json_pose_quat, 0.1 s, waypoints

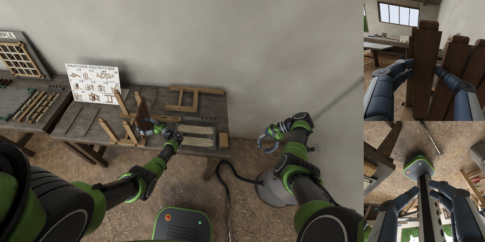R 535 -403 963, -47 23 -85, -53 -85 6, 18, tips 0 -18 146, 12 17 146, -12 17 146. L 568 327 1003, -2 100 5, 100 2 5, 35, tips 0 27 145, 12 -26 146, -12 -26 146. Base. Head 8 55. Camera 106 8 1770, 56 8 -82, 14 -99 0
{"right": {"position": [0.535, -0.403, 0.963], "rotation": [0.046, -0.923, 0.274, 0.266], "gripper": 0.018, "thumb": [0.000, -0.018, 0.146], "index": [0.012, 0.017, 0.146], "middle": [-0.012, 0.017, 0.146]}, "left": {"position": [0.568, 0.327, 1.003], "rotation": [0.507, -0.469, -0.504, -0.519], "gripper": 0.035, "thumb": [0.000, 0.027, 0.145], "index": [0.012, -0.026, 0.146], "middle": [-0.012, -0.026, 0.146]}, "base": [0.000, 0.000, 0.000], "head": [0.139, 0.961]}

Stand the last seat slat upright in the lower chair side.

{"right": {"position": [0.535, -0.403, 0.964], "rotation": [0.045, -0.924, 0.274, 0.264], "thumb": [0.000, -0.018, 0.145], "middle": [-0.012, 0.016, 0.146]}, "left": {"position": [0.568, 0.327, 0.996], "rotation": [0.507, -0.469, -0.504, -0.518], "gripper": 0.021, "thumb": [0.000, -0.002, 0.134], "index": [0.012, 0.000, 0.136], "middle": [-0.012, -0.001, 0.136]}, "head": [0.135, 0.962]}
